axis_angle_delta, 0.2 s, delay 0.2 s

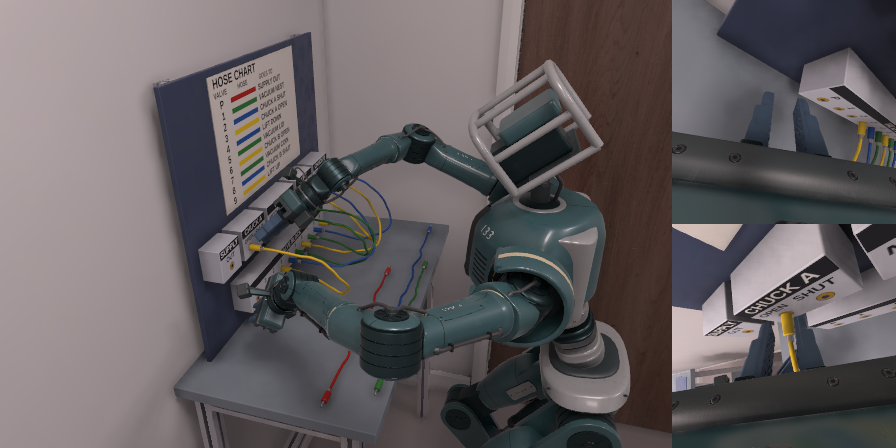R 599 123 1067, 68 44 -59, 3 -81 -58, 22. L 583 221 928, 69 -34 -64, 5 -86 50, 23. Base. Camera 69 1068 1618, 32 -84 -44, -94 -33 -5

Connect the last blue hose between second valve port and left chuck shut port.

right position: -4.4 -3.1 3.0; rotation: -0.27 0.29 -0.92 4.4
left position: -4.8 2.9 1.0; rotation: 0.29 0.27 0.92 10.1
base: 0.0 0.0 0.0
